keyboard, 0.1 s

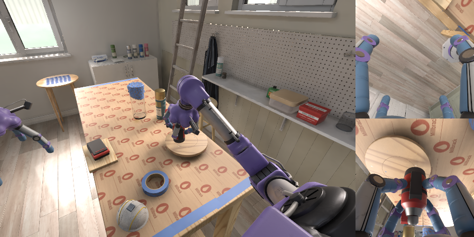R 6 484 667, -15 91 38, -92 -26 28, 54, tips 0 -36 178, 35 1 178, 1 37 178, -40 -1 178. L -560 420 419, -3 100 -3, 93 4 38, 195, tips 0 110 179, 110 0 179, 0 -110 179, -110 0 179. Camera 1551, 0 54 84, 100 0 0

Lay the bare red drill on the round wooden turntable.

R> d15 f2 s1 e1 x15
